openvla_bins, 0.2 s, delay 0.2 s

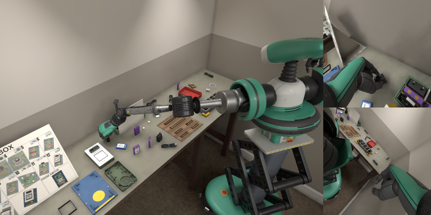R 866 -211 1298, 1 78 63, -87 -30 38, 3, tips 15 34 124, 16 60 125, 6 43 74, -10 40 66, -22 39 60. L -314 157 1283, -9 61 79, 93 -23 28, 8, tips 15 -30 125, 16 -63 126, 6 -43 74, -10 -40 66, -21 -39 59. Base. Camera 964, 0 -78 -62

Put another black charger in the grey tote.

128 128 128 128 128 128 8 128 128 128 128 128 128 128 128 128 128 128 128 128 128 128 128 127 128 128 128 128 0 129 121 126 129 134 126 128 128 127 128 128 127 128 127 127 128 128 128
